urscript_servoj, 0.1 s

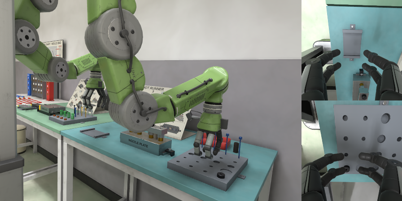R joints 18 3 4 104 121 147 101, 428 -308 47, -1 1 -100, 100 4 0, 30, tips 18 -23 131, 18 23 131, -18 22 131, -18 -23 131. L joints 21 -24 71 64 123 143 -78, 433 335 129, 0 0 -100, 100 0 0, 54, tips 18 35 147, 18 -35 147, -18 -35 147, -18 35 146. Torso joints 838. Base. Camera -198 -546 299, 78 62 -12, 63 -78 6
servoj([0.3128, 0.0605, 0.0740, 1.8185, 2.1134, 2.5645, 1.7596]) # right
rq_move(195) # right
set_thumb([0.018, -0.023, 0.131]) # right
set_index([0.018, 0.023, 0.131]) # right
set_middle([-0.018, 0.022, 0.131]) # right
set_ring([-0.018, -0.023, 0.131]) # right
servoj([0.3725, -0.4234, 1.2418, 1.1135, 2.1542, 2.5040, -1.3601]) # left
rq_move(146) # left
set_thumb([0.018, 0.035, 0.147]) # left
set_index([0.018, -0.035, 0.147]) # left
set_middle([-0.018, -0.035, 0.147]) # left
set_ring([-0.018, 0.035, 0.146]) # left
set_torso([0.838])
set_base([0.000, 0.000, 0.0000])

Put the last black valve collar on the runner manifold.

servoj([0.4476, 0.0851, 0.0331, 1.7748, 2.2132, 2.4277, 1.7522]) # right
rq_move(196) # right
set_index([0.018, 0.022, 0.131]) # right
rq_move(144) # left
set_thumb([0.018, 0.034, 0.147]) # left
set_ring([-0.018, 0.034, 0.146]) # left
